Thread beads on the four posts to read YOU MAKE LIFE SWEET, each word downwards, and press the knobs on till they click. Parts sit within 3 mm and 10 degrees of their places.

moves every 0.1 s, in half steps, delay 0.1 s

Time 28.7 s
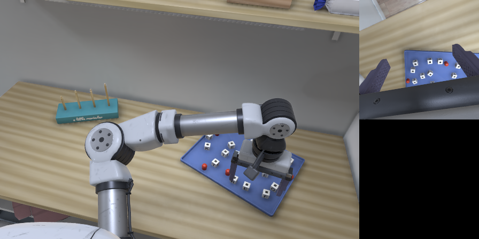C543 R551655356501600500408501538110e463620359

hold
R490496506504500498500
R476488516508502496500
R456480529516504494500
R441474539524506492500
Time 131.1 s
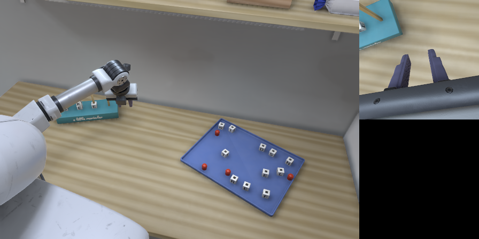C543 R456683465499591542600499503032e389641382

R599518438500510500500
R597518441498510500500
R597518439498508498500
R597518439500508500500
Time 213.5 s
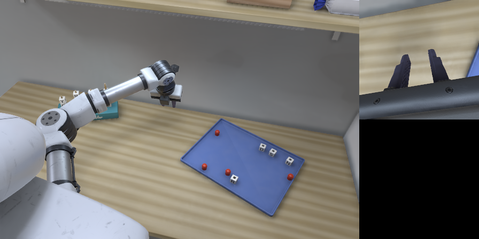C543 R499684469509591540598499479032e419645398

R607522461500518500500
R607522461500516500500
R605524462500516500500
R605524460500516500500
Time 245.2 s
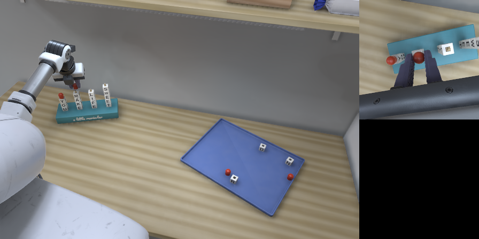C543 R396676492494591541599500516019e387643380

hold
hold
R500510500
R500518502
R498522502
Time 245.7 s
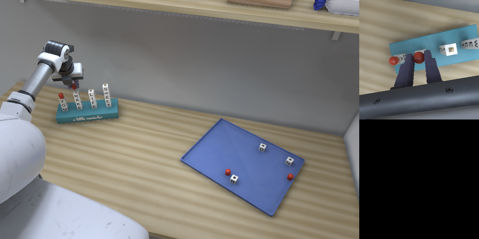C543 R395678492493591541599500516019e386644380

R500516500
R500514500
R500514500
R500516502
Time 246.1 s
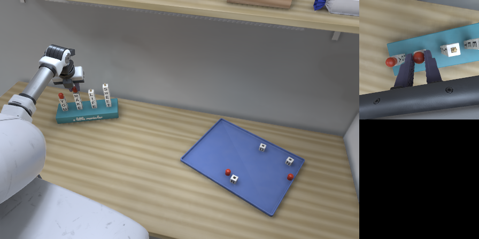C543 R395681492493591541599500516019e386646380

R500518502
R500526502
R498530502
R499530504
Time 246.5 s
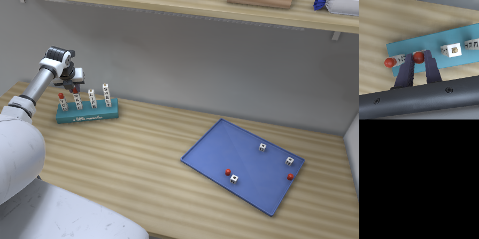C543 R395682492493590543599500516019e385646380

hold
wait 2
R500516502
R500508502
R500502502
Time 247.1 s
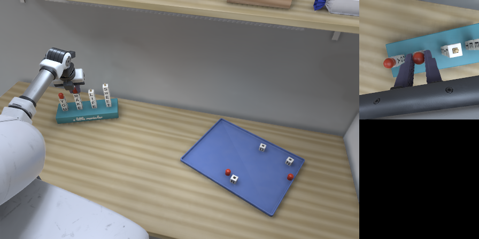C543 R395683492493591542599500516019e385646380

R500498500
R500496500
hold
hold
R500496500500500500513
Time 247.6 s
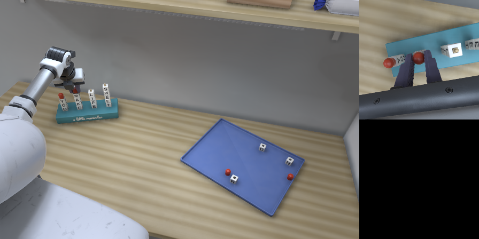C543 R395682492493591541599500516019e386646380

hold
hold
hold
hold
hold
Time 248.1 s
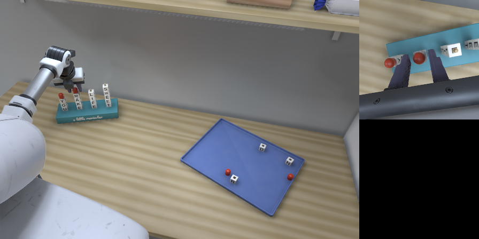C543 R395682492493591541599500516032e386646380

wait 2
R500480500
R504460499
R517452491
R533462482e497490496
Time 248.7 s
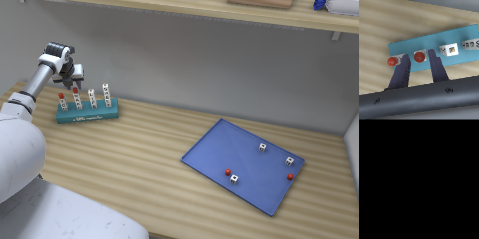C543 R397676491494591541599500516032e387642380

R559482467e485500486
R582500457
R595510451
R597520449500502498500
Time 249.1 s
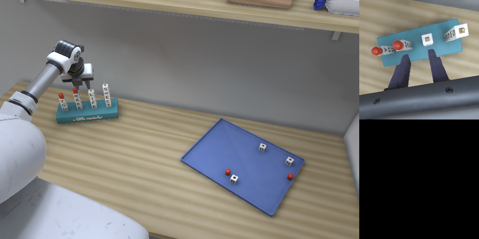C543 R412674483493591541599500516032e383643377

R599524448
R599524448
R599522448
R597522449
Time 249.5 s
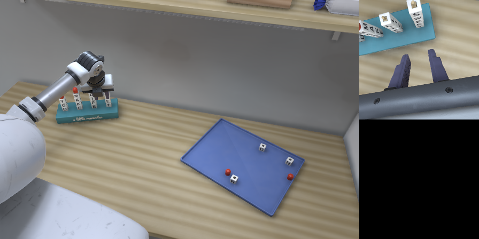C543 R432679472494591541599499515032e383644377

R597524449
R597522449
R597522449
R597522449
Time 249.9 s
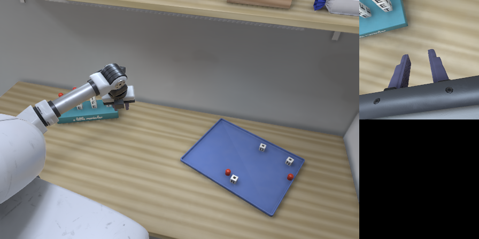C543 R452683461495591541599499515032e387645380

R597522449
R599522448
R599522448
R597522449498502500500e553510536
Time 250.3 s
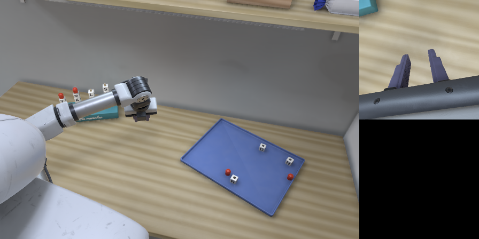C543 R473688450495591541599499515032e395645387

R597522449
R597524449
R597522449
R596522447
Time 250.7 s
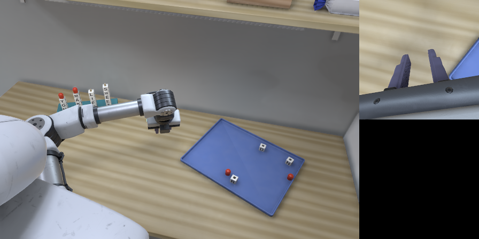C543 R493693440495591540599499514032e408646394

R597522449
R597522449
R597522449
R596522447500502500500
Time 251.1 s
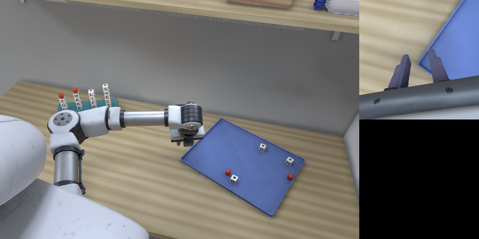C543 R513697429495591540599499514032e425647400

R596522447
R597522449
R595522451
R589520452
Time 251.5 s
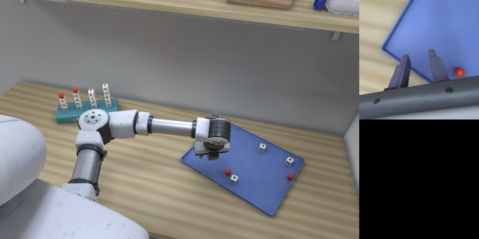C543 R533702418495592540599499514032e446649402

R576516458e581518496
R561514467e564516493
R545512476
R530508485
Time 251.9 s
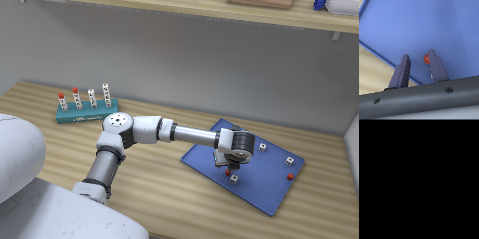C543 R546706410495592540599500514032e460652401

R515498493
R504500497
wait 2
R500510500
R500520500
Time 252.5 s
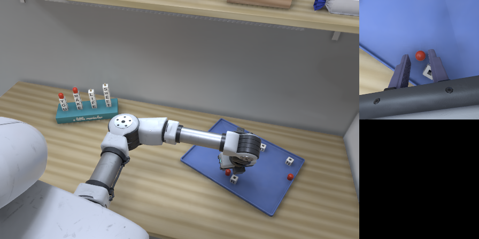C543 R548705409495592540599499514032e461652401

R500528500
R500530500
R500524500
R500516500
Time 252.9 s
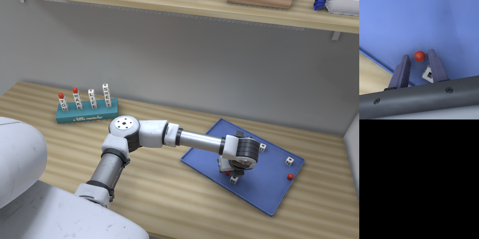C543 R548711409495592540599499514032e462655401

R500508500
hold
hold
R500500500500500500468
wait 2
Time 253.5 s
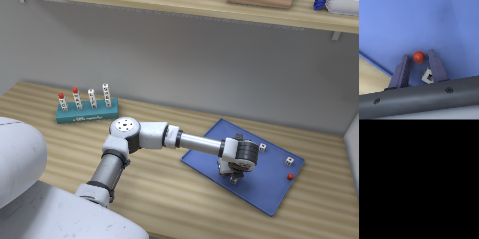C543 R548713409495592540599499514032e462656401

hold
hold
hold
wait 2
R500478500
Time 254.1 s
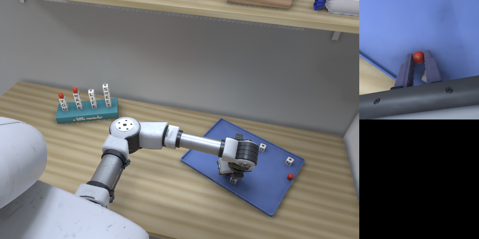C543 R548713409495592540599499514019e462656401

R500454502
R494438503
R485436509e482448501
R462444525e460442503
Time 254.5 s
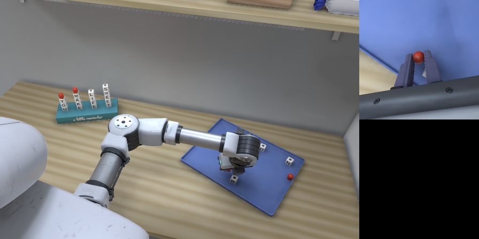C543 R547703410495592540599499513019e460649401

R436454541e430450504
R415470551500500500500e409474504
R406478557e403488501
R402484557e404494496
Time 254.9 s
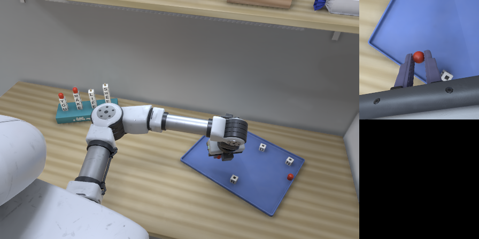C543 R534695419496591540599499513019e443642402

R405484559e407496492
R405486559
R403488559
R402486557500498500500
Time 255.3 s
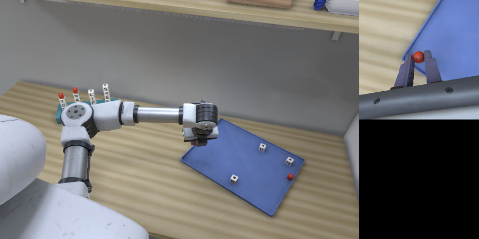C543 R514692431495591540599499513019e424641399

R404484557
R405486559
R405486559
R403486559
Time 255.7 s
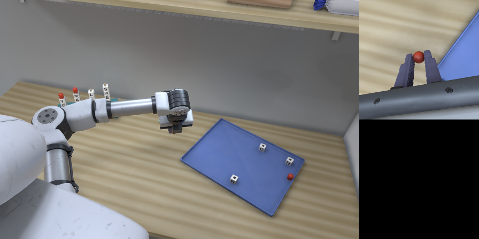C543 R494689443495591540599499514019e408640393

R403486559
R404486557
R404486557
R405486559
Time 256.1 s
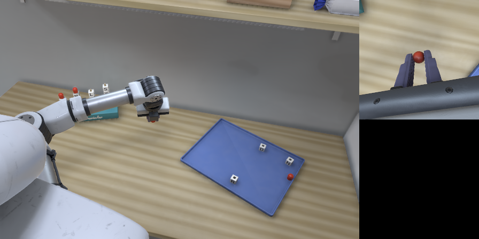C543 R474686455495591540599499514019e396640387

R405486559
R405486559500498500500
R402486557
R404486557
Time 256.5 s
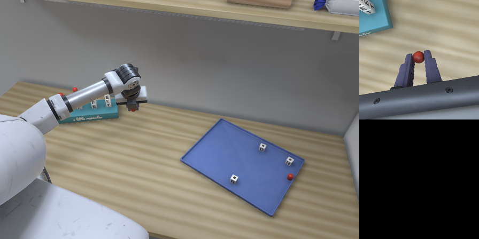C543 R454683468495591540599499515019e390641383

R404486557
R405486559
R405486559
R406486557
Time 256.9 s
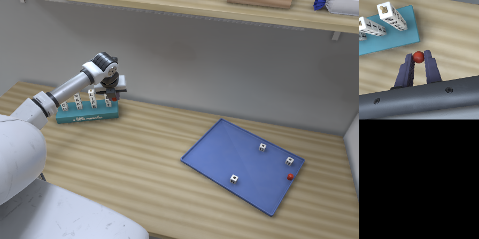C543 R434680480495591540599499515019e388641381

R412488554
R425490546
R437492537
R456492528
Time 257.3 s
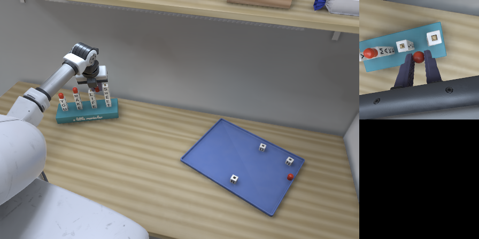C543 R416677491495591540599499515019e391641383

R471494517
R485498509
hold
hold
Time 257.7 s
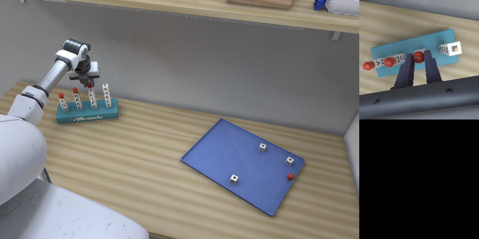C543 R411676494494591541599499515019e392641384

hold
hold
R500508500
R502518500
R500520500
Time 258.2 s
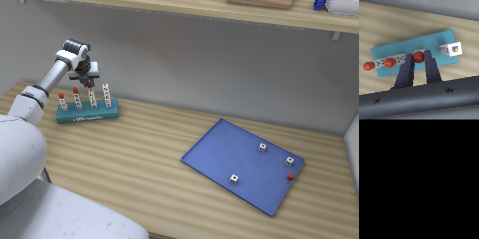C543 R411677494494591541599499515019e392641384

R500516500
R500512500
R500514500
R500516500
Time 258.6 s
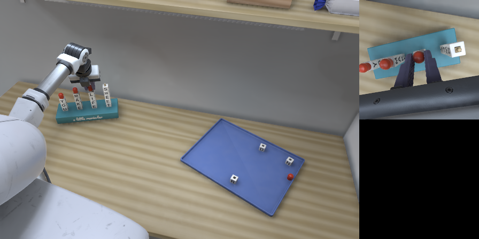C543 R411681494494591541599499515019e391643384

R500518502
R500524502
R498530502
R498530502
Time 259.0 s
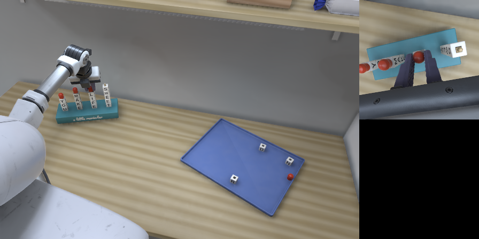C543 R411682494494590542599499515019e391644384

hold
hold
R500516502
R500508502
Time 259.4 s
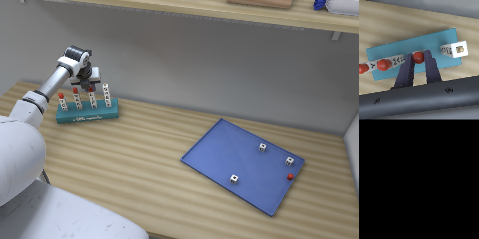C543 R411682494494591542599499515019e391644384

R500502502
R500496500
hold
hold
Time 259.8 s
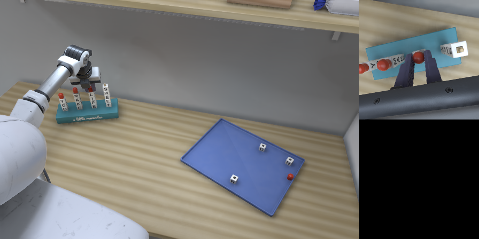C543 R411682494494591541599499515019e391643384

R500496500500500500513
hold
hold
hold
R500500500
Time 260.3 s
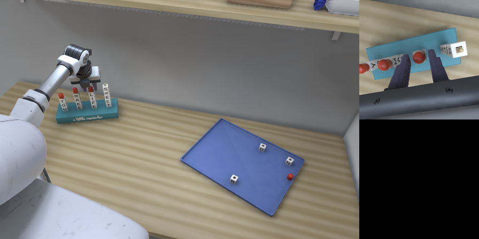C543 R411682494494591541599499515032e391643384

hold
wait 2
R500478500
R506458497
R523450490
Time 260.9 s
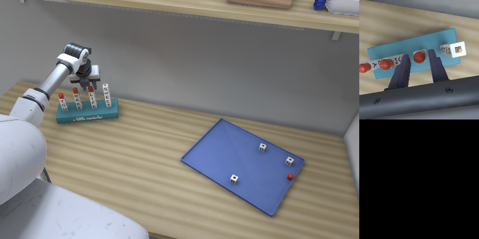C543 R411677494494591541599499515032e392641384

R541460481e502486500
R568480470500502500500
R589500460500504500500
R600512456500506500500
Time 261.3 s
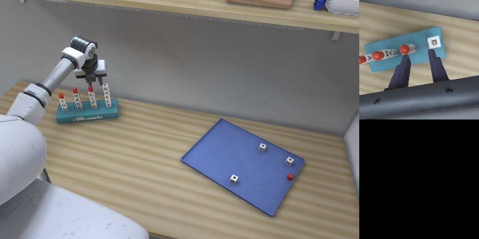C543 R424673488495591541599499514032e391639383

R602516454500506500500
R602518454500506500500
R602518454500506500500
R604518454498506500500
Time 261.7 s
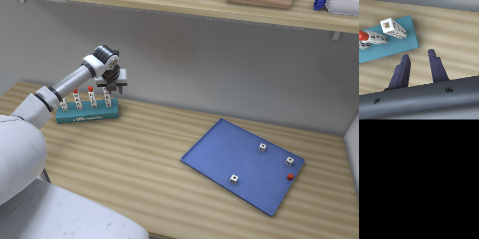C543 R445676478496591542600500510032e392639384

R604518454498506500500
R602520454500506498500
R602520454500506498500
R602520454500506500500
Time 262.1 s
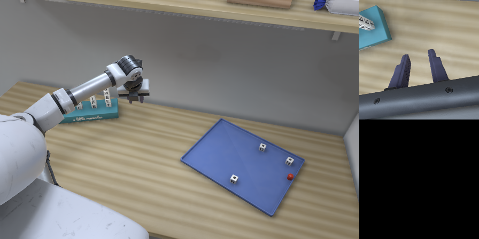C543 R466680469499591541600499505032e398639388

R604518456500506500500
R602518456500506500500
R602518454500506500500
R602518454500506500500e555512527
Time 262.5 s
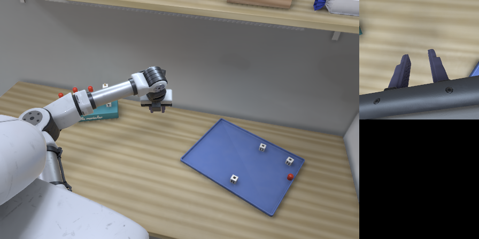C543 R488684459500591541600500501032e408639393

R602518454498506498500e564512528
R602520454498506498500
R602518454500506500500
R602518454500506500500
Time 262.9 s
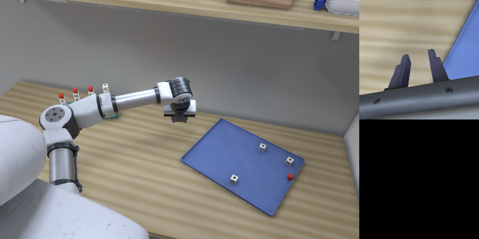C543 R509688449502591541600499497032e422641398

R602518454500506500500
R602520454500506500500
R604520454500506500500
R602518454500506500500
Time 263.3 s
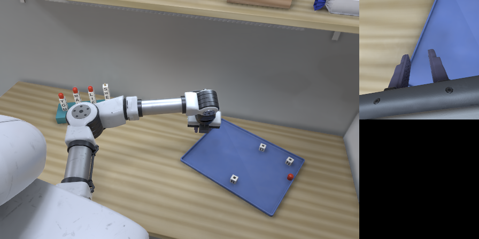C543 R530692440503591540600499493032e439642402

R602518454500506500500
R602518454502506500500
R602520454502506498500
R602518454500506498500
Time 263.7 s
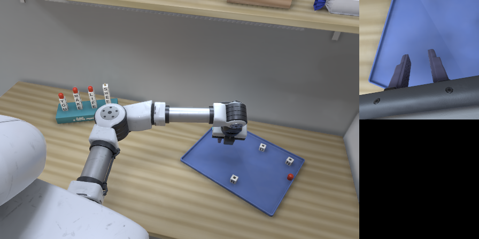C543 R551696430505591541599499489032e458643401

R602518454500506500500
R602518454500506500500
R602518454500506500500
R602518454500506498500
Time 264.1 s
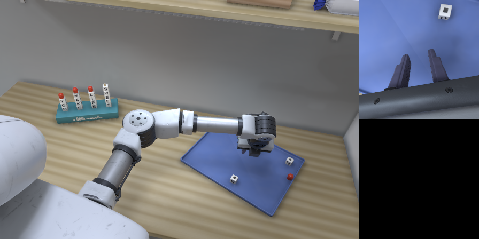C543 R573700420506592540599500485032e478646396

R602518454502508498500
R598518457502506500500
R594518457500506500500
R581516462
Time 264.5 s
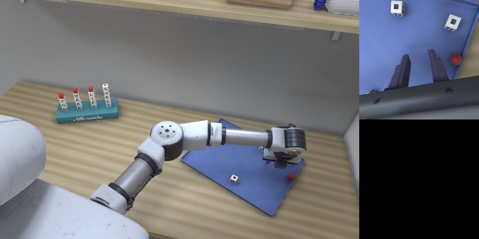C543 R593703411508591540598500480032e498648385

R566512470500504498500
R547506480
R532504486
R515502493502500500500
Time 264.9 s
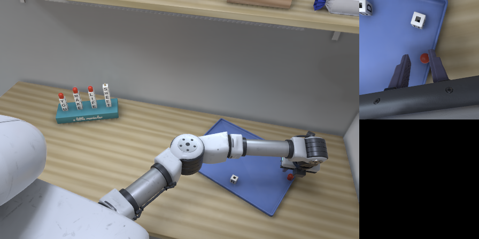C543 R604705406509592539598499479032e508650377

hold
hold
R500506500
R500514500
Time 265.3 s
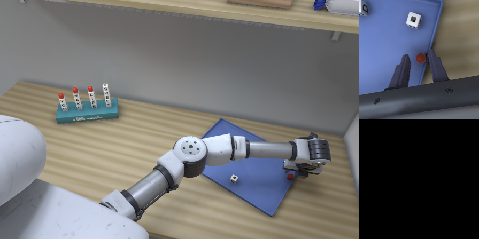C543 R604706406509591540598499479032e509650376

R500522500
R500522502
R500518500
R500512500
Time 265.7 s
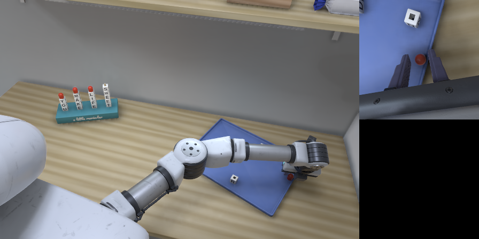C543 R604710406509591540598499479032e509653376

R500506500
hold
hold
R500500500500500500468
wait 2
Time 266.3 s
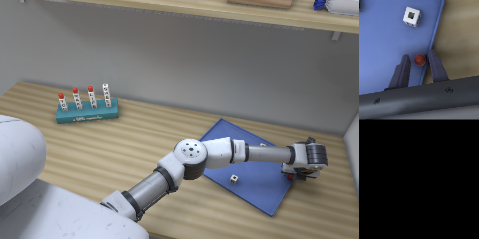C543 R604711406509591540598499479028e509653376

hold
hold
hold
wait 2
R500476500
